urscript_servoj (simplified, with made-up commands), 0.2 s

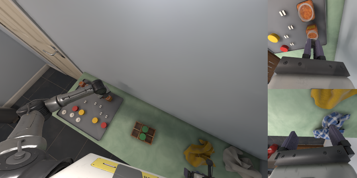R joints -6 91 -82 136 2 -45 88, 50 -400 170, 0 0 -100, 0 -100 0, 94. L joints 21 51 -53 107 47 -80 99, 387 297 134, 0 0 -100, 80 -60 0, 12. Torso joints 581. Base. Head 15 69. Camera 214 14 884, 35 9 -93, 26 -97 0
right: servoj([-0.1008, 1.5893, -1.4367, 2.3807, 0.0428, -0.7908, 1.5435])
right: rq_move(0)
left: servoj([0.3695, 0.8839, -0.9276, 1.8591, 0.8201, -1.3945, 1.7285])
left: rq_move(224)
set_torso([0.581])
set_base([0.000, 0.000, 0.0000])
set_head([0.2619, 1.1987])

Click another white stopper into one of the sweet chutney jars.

left: servoj([0.3635, 0.8776, -0.9313, 1.8456, 0.8104, -1.3808, 1.7216])
left: rq_move(255)
set_base([0.000, 0.000, -0.0002])
set_head([0.2631, 1.1987])
